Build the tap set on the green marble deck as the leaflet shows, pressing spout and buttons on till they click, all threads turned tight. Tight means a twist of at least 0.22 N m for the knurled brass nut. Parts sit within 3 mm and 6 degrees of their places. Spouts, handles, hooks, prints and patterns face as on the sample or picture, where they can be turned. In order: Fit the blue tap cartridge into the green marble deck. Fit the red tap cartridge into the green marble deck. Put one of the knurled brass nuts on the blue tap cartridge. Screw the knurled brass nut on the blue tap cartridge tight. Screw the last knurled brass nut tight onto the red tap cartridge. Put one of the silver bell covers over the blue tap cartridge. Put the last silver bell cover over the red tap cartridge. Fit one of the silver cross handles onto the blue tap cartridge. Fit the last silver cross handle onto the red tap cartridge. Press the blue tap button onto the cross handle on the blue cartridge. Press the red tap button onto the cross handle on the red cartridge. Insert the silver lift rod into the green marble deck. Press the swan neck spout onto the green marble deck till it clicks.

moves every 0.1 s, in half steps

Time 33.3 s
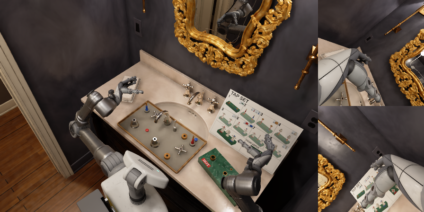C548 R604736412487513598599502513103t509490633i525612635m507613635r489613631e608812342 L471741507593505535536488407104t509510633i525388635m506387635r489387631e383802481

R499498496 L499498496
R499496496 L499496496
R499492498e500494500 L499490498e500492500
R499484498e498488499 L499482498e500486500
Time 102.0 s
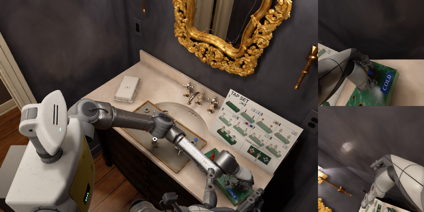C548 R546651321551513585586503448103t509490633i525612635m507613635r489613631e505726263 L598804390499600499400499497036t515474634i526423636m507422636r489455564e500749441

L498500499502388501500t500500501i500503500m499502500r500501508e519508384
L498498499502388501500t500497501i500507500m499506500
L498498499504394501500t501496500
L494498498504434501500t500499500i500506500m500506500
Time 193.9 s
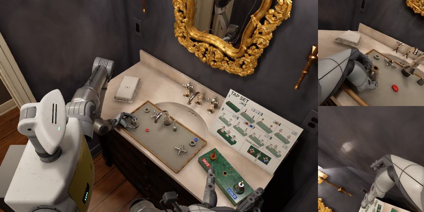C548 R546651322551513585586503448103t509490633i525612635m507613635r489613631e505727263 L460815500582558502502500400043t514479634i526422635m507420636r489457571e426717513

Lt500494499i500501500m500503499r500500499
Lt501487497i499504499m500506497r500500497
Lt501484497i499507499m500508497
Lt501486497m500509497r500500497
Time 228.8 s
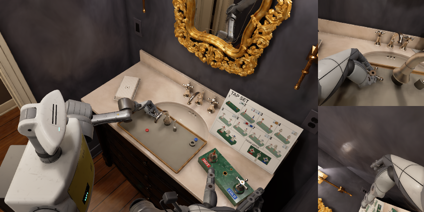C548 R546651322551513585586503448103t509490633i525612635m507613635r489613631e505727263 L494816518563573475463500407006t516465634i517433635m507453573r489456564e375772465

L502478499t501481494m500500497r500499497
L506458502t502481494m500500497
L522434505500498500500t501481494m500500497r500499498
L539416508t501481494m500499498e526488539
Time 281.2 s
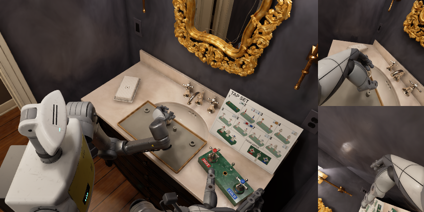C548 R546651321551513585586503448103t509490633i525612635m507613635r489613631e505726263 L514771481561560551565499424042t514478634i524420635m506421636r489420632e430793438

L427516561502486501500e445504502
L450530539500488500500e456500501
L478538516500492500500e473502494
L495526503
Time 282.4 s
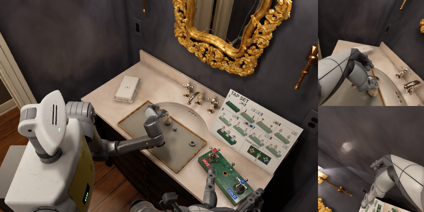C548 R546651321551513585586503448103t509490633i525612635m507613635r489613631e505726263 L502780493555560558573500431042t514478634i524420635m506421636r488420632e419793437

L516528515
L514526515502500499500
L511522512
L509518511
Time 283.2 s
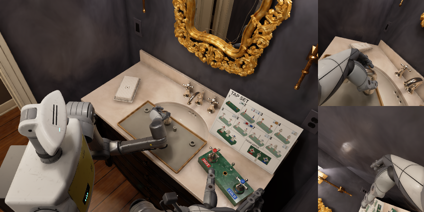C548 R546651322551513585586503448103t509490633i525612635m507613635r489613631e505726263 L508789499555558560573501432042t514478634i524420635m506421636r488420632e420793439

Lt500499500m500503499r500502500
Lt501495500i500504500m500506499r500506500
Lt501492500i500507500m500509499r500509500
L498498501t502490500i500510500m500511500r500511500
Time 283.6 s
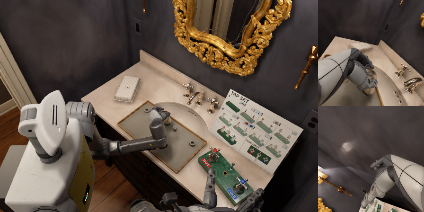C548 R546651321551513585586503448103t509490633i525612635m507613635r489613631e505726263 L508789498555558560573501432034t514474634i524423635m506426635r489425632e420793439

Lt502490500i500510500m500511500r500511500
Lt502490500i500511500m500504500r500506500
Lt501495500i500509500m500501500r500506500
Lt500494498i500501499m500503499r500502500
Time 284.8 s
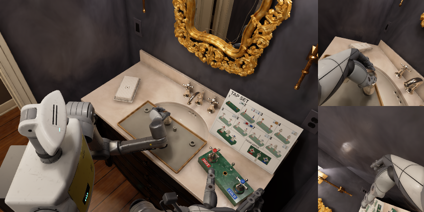C548 R546651322551513585586503448103t509490633i525612635m507613635r489613631e505726263 L508789499555558560573501432015t516465634i524436634m506434636r489440632e420793439

Lt501484495
L499498498t501484495
Lt501484495
Lt501484495
Lt501484495i499505498
Lt500484495m500510496
Lt500484495
L501494502498500501500t500484495
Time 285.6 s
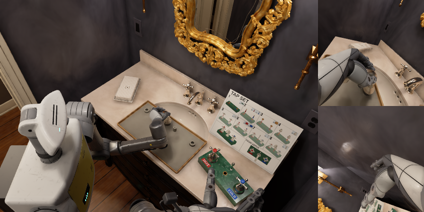C548 R546651322551513585586503448103t509490633i525612635m507613635r489613631e505726263 L508789498555558560573501432015t516465634i524435634m507434636r489440632e420793439

L504486507492500506500t500484495
L504470507492500506500t500483494i500506498
L501452504495500503500t501480493i500507498m499511495
L501440496t501478492i499508497m499512495
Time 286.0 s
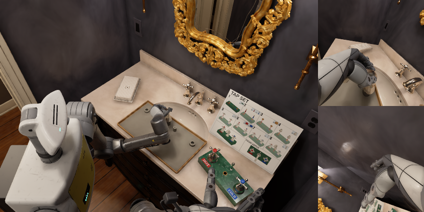C548 R546651322551513585586503448103t509490633i525612635m507613635r489613631e505726263 L509785500553563557573500431015t516465634i525435634m507434636r489440632e425792440

L506430487t501477491i498509497
L516422476500502500500t501477492m500513494e561494485
L526412464502506501500t501478492e577490482
L536410450502506501500t501478492i499510497m500514494e587484489
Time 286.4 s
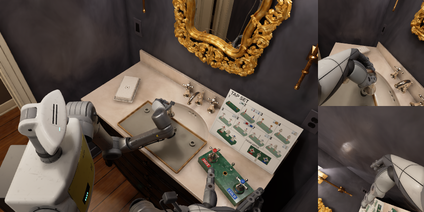C548 R545650322551513585586502448103t509490633i525612635m507613635r489613631e505726263 L512770496554563556572500430014t516464633i524435634m506434636r489440632e438791439

L540414443502504501500t501478492e592478495
L547428435500504500500t501477492i499509497e592478467
L556444427500506500500t501477492e586480436
L560462420500508500500t501478492e576480410
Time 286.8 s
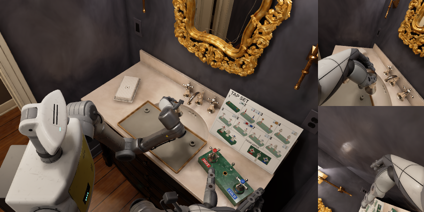C548 R546651322551514585585503448103t509490633i525612635m507613635r489613631e505726263 L523753482556563553569501427014t516464634i525436635m507434636r489440632e457786432

L562474414502508501500t501478492e561480418
L564484413502506501500t501478492m499514493e550478438
L564492415500506500500t501478492e542478450
L563498417500506500500t501478492e540476452
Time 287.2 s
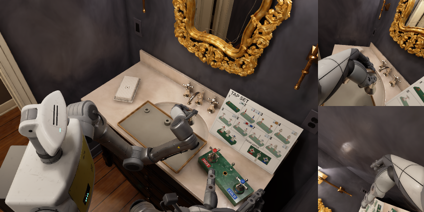C548 R546651321551513585585503448103t509490633i525612635m507613635r489613631e505726263 L538749463558563551565502424014t516464634i525436635m506434636r489440632e468782417

L563498417500506500500t501478492e538476457
L566496415500506500500t500478492e541472469
L566496415498508499500t500478492e542468471
L564500415498508501500t500478491e539468462
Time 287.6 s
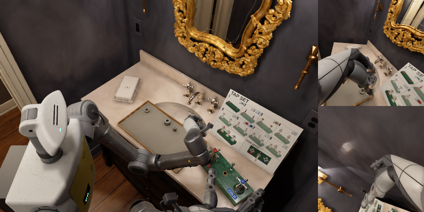C548 R546651321551513585585503448103t509490633i525612635m507613635r489613631e505726263 L553749445559564549562503422013t516464634i525436634m506434636r489440632e476776409

L561504416499508502500t500478491e536468459
L563514417500508500500t500478492e532468464
L562524421498508499500t500478492m500514493e528470469
L556540427498508499500t500478492e525474480
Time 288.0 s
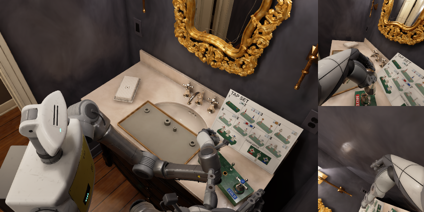C548 R546651321551513585585503448103t509490633i525612635m507613635r489613631e505726263 L567753426561564547559504419013t516464633i525436634m506434636r489440632e483770401

L550558434498508501500t500478492e521480492
L542572444498508501500t500478492i499508497e518484503
L535584452t500478492e516488509
L528578465498506501500t500478492e515488511
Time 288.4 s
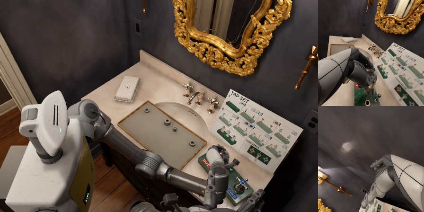C548 R546651321551513585585503448103t509490633i525612635m507613635r489613631e505726263 L577766414562564545555504417013t516464633i525436634m506434636r489440632e487766401

L518560476498506501500t500478492e512490508
L510536486t500478492e510492503
L501514496t500478492e508494502
Lt499478492m500515493
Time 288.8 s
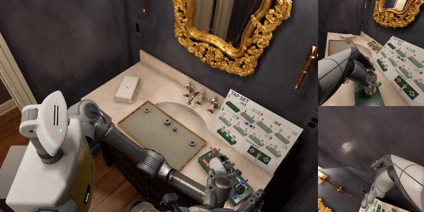C548 R546651321551513585586503448103t509490633i525612635m507613635r489613631e505726263 L581777409563565543553504415013t516464633i525436634m506434636r489440632e488765402

Lt499478492
Lt499478492
Lt499478492
Lt499478492
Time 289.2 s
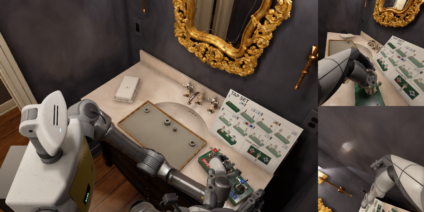C548 R546651321551513585586503448103t509490633i525612635m507613635r489613631e505726263 L581777409563565542553504415014t516465634i525436634m507434636r489440632e488765402

L497496503t499478492i499507498
Lt499478492
Lt499478492
Lt499478492
Lt499478492
L495498503t499478492
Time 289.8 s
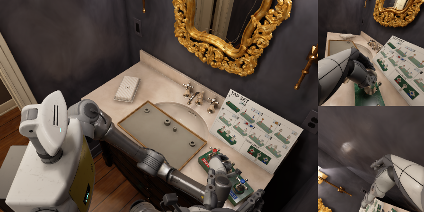C548 R546651321551513585586503448103t509490633i525612635m507613635r489613631e505726263 L581777409563565542553504415014t516464633i525436635m507434636r489440632e488765402

L495502503500498500500t499478492
L495506503498496499500t499478492e508492502
L498506501t499478492e510492507
L497506503t499478492m499515492e508494507
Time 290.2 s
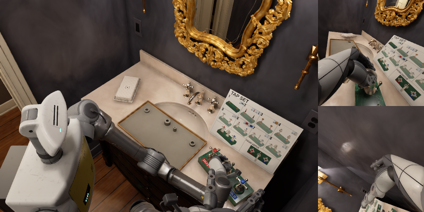C548 R546651321551513585586503448103t509490633i525612635m507613635r489613631e505726263 L581779409563565543555503416014t516464633i525436635m507434636r489440632e489765403

L498508501t499478492
L496510501t499478492
Lt499478492
Lt499478492
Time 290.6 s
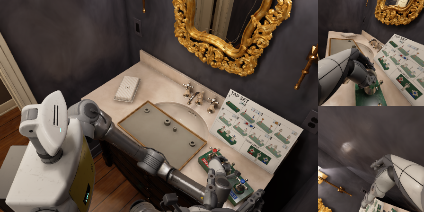C548 R546651321551513585586503448103t509490633i525612635m507613635r489613631e505726263 L581781409562565543555503416013t516464633i525436635m506434636r489440632e488766403

L498496501t499478492
Lt499478492
Lt499476491i498508497m500516492
L498504501t499473490i498510497m500517492
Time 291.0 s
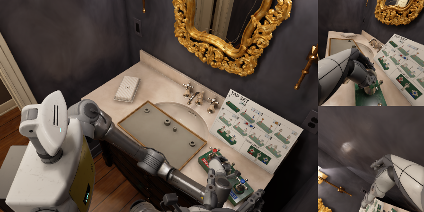C548 R546651321551513585586503448103t509490633i525612635m507613635r489613631e505726263 L581781409562565543555503416013t516464633i525436635m506434636r489440632e488765403

L499514504t499473489i498510496
L499518504t499473489m500517491
L499518504t499473489
L499518504t499473489
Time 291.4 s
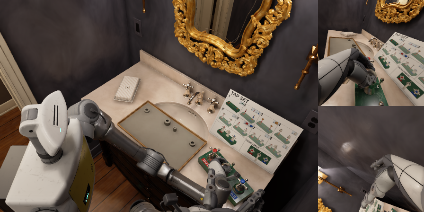C548 R546651321551513585586503448103t509490633i525612635m507613635r489613631e505726263 L582785409563565543555503416013t516464634i524436634m506434635r489440632e488766403

L499520504500502500500t499473489
L502528507t499473489
L505536510t499473490
L505536512t503472488i498513495m500511496
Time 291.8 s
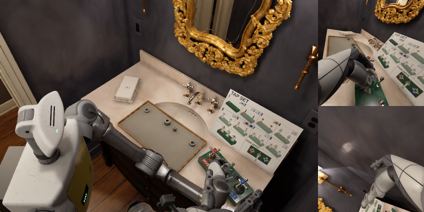C548 R544650320551513585586502448103t509490633i525612635m507613635r489613631e505726263 L582786409564563543554503416013t516464633i525436634m506434635r489440632e488766402

L503534511497500503500t503472489
Lt503472489
Lt503472489
Lt503473489
L500524513t502474490i497513495m499512496
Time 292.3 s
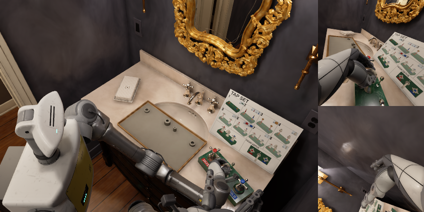C548 R545650321551513585586502448103t509490633i525612635m507613635r489613631e505727264 L582787409564563543554502416013t516463633i525435634m507434635r489440632e488766402

L497512510t502475491i497513496m499511497
L495500509t502476491i498512496
L492490506t502476491
L492490506t502476491i498511496
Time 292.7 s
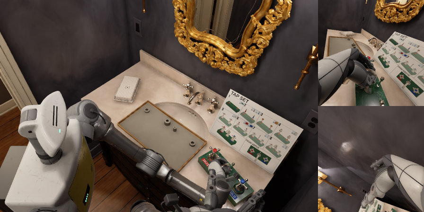C548 R546651321551513585586503448103t509490633i525612635m507613635r489613631e505726264 L581786409563565542554503416013t516464634i525436634m506434636r489440632e487766403

L493490504t502475491
Lt503475491i498509497
L493492504t503475491
Lt503475491
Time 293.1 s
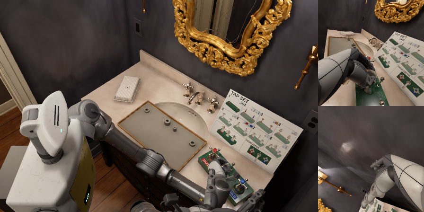C548 R546651321551513585586503448103t509490633i525612635m507613635r489613631e506726263 L581786409563565542554503416014t516465634i524437634m505435636r489440632e487767403

L493494504t503475491
L494500505t502478492i499508497m501508496
Lt501491498i500503499m500503499
Lt500501500i499500500m499500500
Li500499500m499499500r500499500
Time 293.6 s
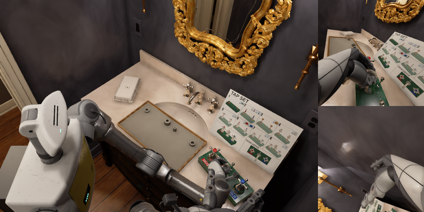C548 R545650321551513585586503448103t509490633i525612635m507613635r489613631e505726263 L581786409563565542554503416015t516466634i525436635m505434636r489440632e487767403

Lm500499500r500498500
L495500503t500500499i500499500m500498500
Lt500501499i500497500m500497500r500497500
Lt499504499i500493500m500493499r500493500
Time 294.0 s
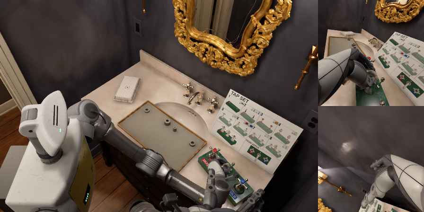C548 R546651321551513585586503448103t509490633i525612635m507613635r489613631e505726263 L581786409563565542554503416019t515469634i524435635m505433636r489438632e487767403

Lt499508500i500489501m501491500r500487500
Lt498510500i500487500m501489499r500486500
Lt499507501i500492501r500488500
Lt500503500
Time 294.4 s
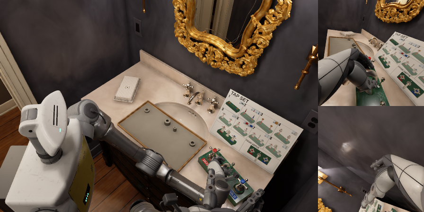C548 R546651321551513585586503448103t509490633i525612635m507613635r489613631e505726263 L581786409563565542554503416041t514478634i524421635m506421635r488423632e487767403

hold
L492484500t500499500m501500500
L487466496
L481450492
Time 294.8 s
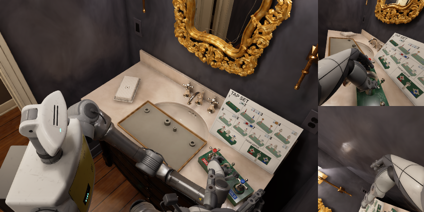C548 R546651321551513585586503448103t509490633i525612635m507613635r489613631e505726263 L580784409563565542554503416042t514478634i524421636m506420635r488420632e487767403

L478440489e496498474
L480428490e493496454
L483416493e498486451
L489406496e506478452
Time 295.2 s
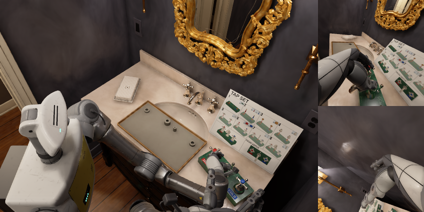C548 R546651321551513585586503448103t509490633i525612635m507613635r489613631e505726263 L576768406563565542553502415042t514478634i524421636m507420635r488420632e485766396

L490404497e510472453
L492418500e514472462
L492438500e512476474
L494464500e509484484
